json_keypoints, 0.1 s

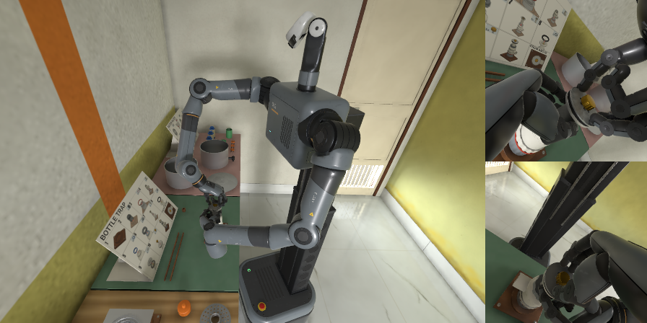R 368 -77 218, 0 0 -100, -95 32 0, 33, tips 17 21 124, 26 71 125, 6 71 125, -13 40 67. L 370 -75 164, -63 -76 -17, -78 60 20, 13, tips 16 -26 123, 25 -65 125, 6 -45 63, -14 -43 57. Base. Camera 501 663 930, -28 -79 -54, -95 30 4
{"right": {"points": [368.0, -76.8, 337.9, 393.1, -85.4, 217.9, 342.9, -68.2, 217.9], "thumb": [16.8, 21.4, 123.7], "index": [25.7, 71.3, 124.5], "middle": [5.6, 70.8, 124.7], "ring": [-13.1, 40.5, 66.8]}, "left": {"points": [445.4, 16.8, 183.6, 357.5, -64.8, 167.0, 382.9, -84.3, 160.6], "thumb": [16.5, -25.9, 123.2], "index": [25.2, -65.4, 124.6], "middle": [5.6, -44.9, 63.1], "ring": [-13.6, -43.2, 56.5]}, "base": [0.0, 0.0, 0.000]}

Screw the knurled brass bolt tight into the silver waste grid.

{"right": {"points": [369.4, -75.2, 338.7, 395.1, -74.3, 218.6, 343.0, -79.0, 218.8], "thumb": [16.7, 22.8, 123.5], "index": [25.5, 71.7, 124.8], "middle": [5.6, 71.5, 124.3], "ring": [-13.2, 40.6, 66.9]}, "left": {"points": [445.5, 17.1, 183.6, 362.5, -68.3, 165.8, 378.0, -80.2, 161.8], "thumb": [18.9, -38.3, 120.3], "index": [24.1, -53.8, 121.3], "middle": [5.6, -44.4, 63.7], "ring": [-13.5, -43.3, 56.5]}, "base": [0.0, -0.3, 0.000]}
